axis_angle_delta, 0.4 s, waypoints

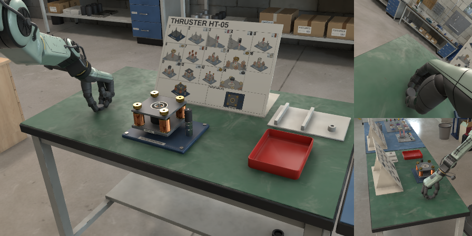R 612 434 18, 0 0 -100, 97 26 0, 22, tips 20 36 148, 31 77 150, 8 77 149, -13 49 74. Base. Camera 18 -589 565, 60 64 -47, 71 -71 -5

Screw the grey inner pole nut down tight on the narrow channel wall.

position: -0.1 0.0 2.2; rotation: -0.02 0.02 1.00 3.3; gripper: 0.7; thumb: 0.1 0.8 -0.2; index: 0.0 -0.4 -0.1; middle: 0.0 -0.3 -0.1; ring: 0.0 0.1 -0.4
base: 0.0 0.0 0.0
